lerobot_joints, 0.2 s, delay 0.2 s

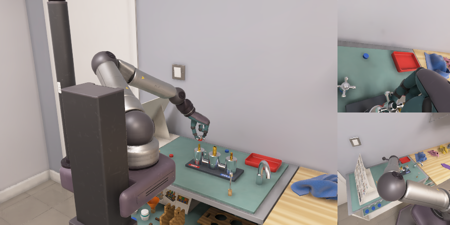R joints -62 64 -65 102 45 28 32, 573 65 155, 0 0 -100, 71 -70 0, 7, tips 16 31 124, 15 63 126, 7 45 63, -11 43 56, -22 42 51. Torso joints 737. Base. Camera -608 -609 724, 77 56 -32, 58 -81 -1
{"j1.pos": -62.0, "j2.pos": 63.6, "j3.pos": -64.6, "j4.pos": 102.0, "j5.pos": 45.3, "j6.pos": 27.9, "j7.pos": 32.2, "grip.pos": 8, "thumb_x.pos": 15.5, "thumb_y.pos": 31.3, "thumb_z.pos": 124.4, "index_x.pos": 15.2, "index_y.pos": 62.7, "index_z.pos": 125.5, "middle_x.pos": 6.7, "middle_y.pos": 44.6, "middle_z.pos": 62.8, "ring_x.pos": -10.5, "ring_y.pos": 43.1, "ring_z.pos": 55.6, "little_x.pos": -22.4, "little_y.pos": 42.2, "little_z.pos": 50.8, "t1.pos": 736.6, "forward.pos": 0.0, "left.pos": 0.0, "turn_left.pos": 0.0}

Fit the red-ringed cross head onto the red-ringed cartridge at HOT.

{"j1.pos": -62.8, "j2.pos": 63.3, "j3.pos": -64.1, "j4.pos": 104.1, "j5.pos": 45.7, "j6.pos": 26.5, "j7.pos": 32.3, "grip.pos": 0, "thumb_x.pos": 16.5, "thumb_y.pos": 45.3, "thumb_z.pos": 120.4, "index_x.pos": 17.2, "index_y.pos": 48.2, "index_z.pos": 120.7, "middle_x.pos": 6.6, "middle_y.pos": 44.6, "middle_z.pos": 63.5, "ring_x.pos": -10.7, "ring_y.pos": 43.3, "ring_z.pos": 55.4, "little_x.pos": -22.0, "little_y.pos": 42.2, "little_z.pos": 50.8, "t1.pos": 736.7, "forward.pos": 0.0, "left.pos": 0.0, "turn_left.pos": 0.0}
